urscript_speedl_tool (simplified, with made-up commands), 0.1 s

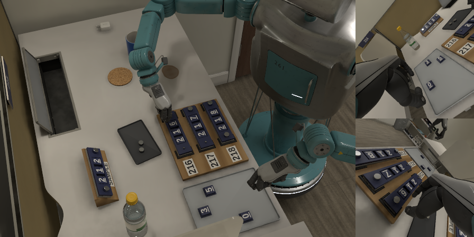R -50 1161 921, 0 100 0, 50 0 -87, 17, tips 15 25 124, 15 70 125, 7 44 71. L 256 1069 592, 0 100 0, 95 0 33, 22, tips 16 -21 107, 16 -73 108, 7 -44 74. Base. Camera 1228, 0 79 62, 100 0 0

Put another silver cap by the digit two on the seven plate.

right: speedl(in_tool([-0.084, 0.043, -0.003, -0.07, -0.03, 1.07]), a=5)
right: rq_move(207)
right: set_thumb([0.000, 0.000, 0.000])
right: set_index([0.000, 0.000, 0.000])
right: set_middle([0.000, 0.003, 0.015])
left: speedl(in_tool([0.000, 0.000, 0.000, 0.00, 0.00, 0.00]), a=5)
left: rq_move(196)
left: set_thumb([0.000, 0.000, 0.000])
left: set_index([0.000, 0.000, 0.000])
left: set_middle([0.000, 0.000, 0.000])
set_base([0.000, 0.000, 0.00])
